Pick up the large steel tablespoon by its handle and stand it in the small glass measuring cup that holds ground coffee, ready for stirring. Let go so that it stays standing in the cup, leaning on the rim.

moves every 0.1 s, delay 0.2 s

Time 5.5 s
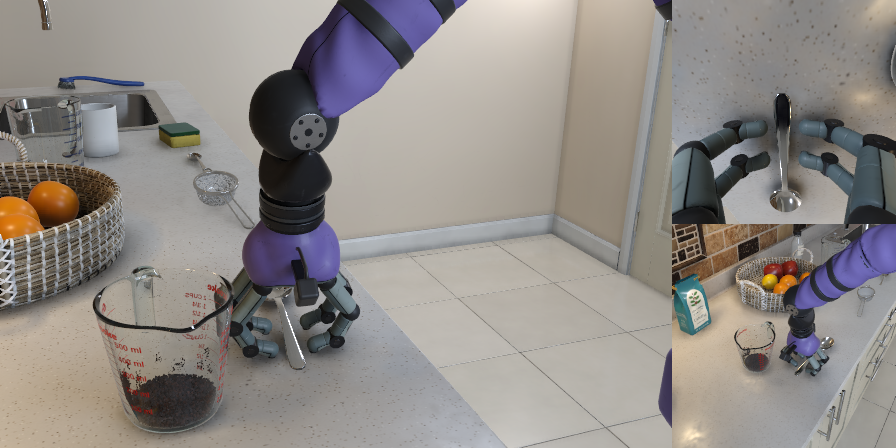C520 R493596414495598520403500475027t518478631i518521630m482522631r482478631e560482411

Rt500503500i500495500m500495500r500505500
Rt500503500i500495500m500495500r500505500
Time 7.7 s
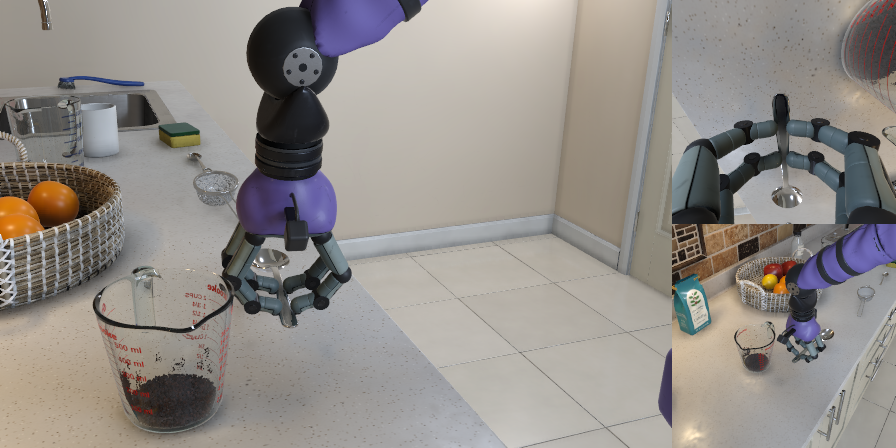C520 R491581412492599513402495482008t518487630i518510630m482509631r482490631e566478412

R484458480487510504500t500506497i500490494m500490494r500510494
R483460479486510504500e505498506
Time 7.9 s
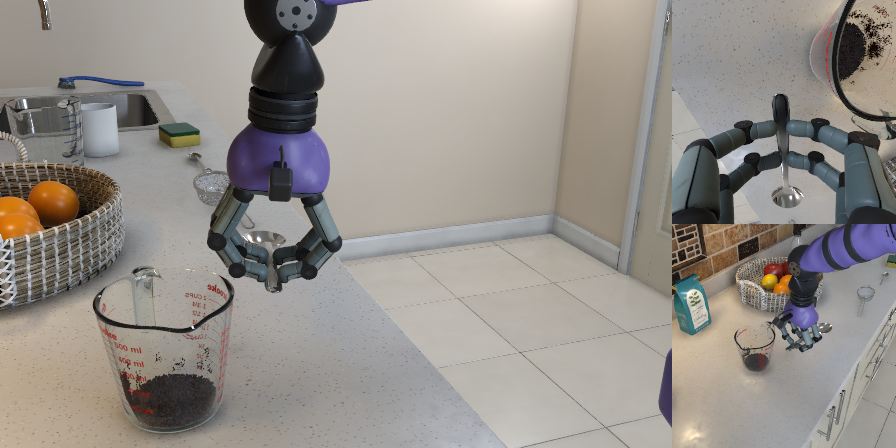C520 R489572408489599505401489490007t518487630i518510630m482509631r482490631e570475412

R483463479486510504500
R483466478486510503500
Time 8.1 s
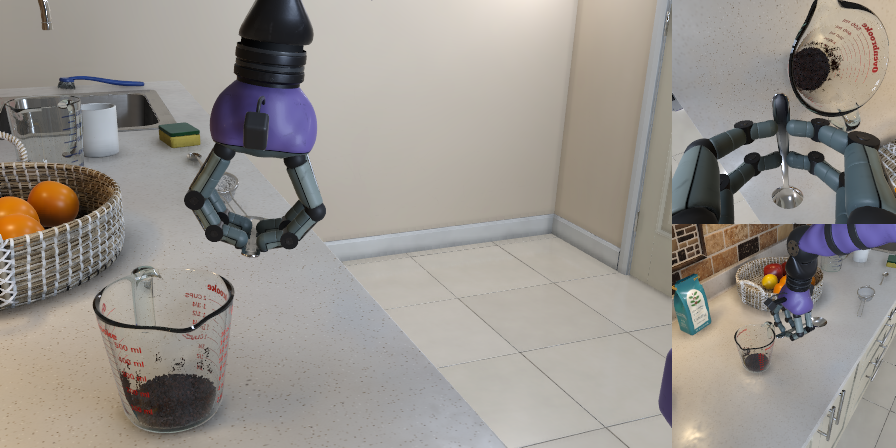C520 R485562403486599496401486499007t518487630i518510630m482509631r482490631e572474412

R481468477485511503500
R481471477485510503500
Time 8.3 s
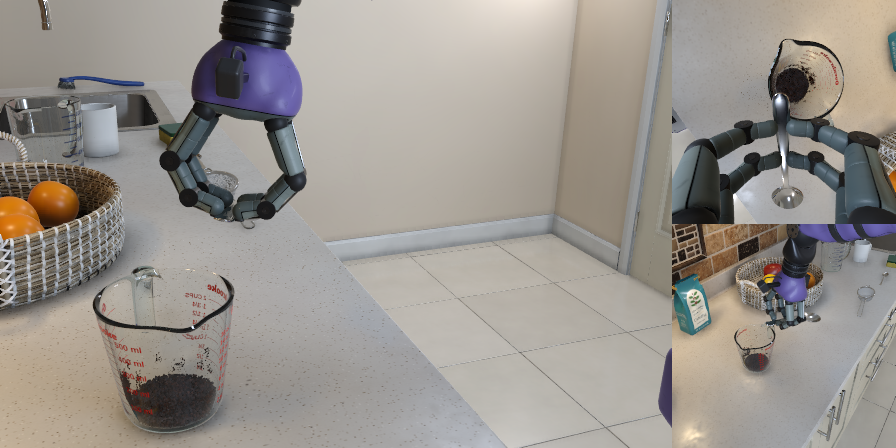C520 R481554398482597486402483509007t518487630i518510630m482509631r482490631e573474414

R482475477485510502500
R482477476485510501500
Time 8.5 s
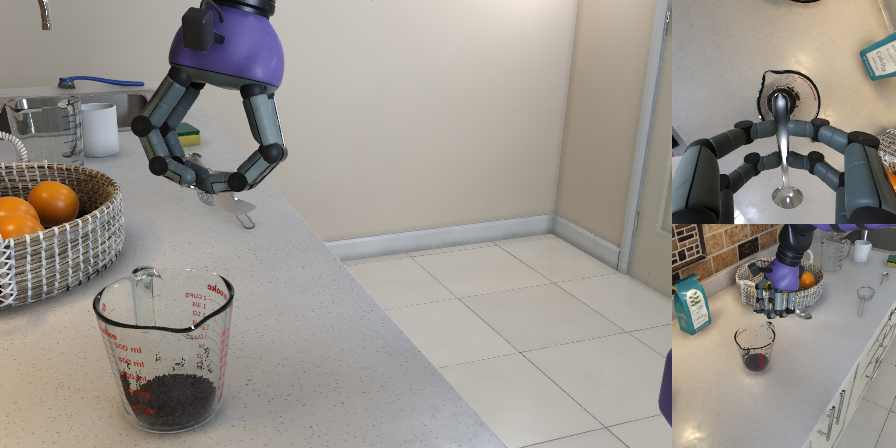C520 R476547393478595477403483519007t518487630i518510630m482509631r482490631e572475414

R482480477485509501500
R483484479485509501500
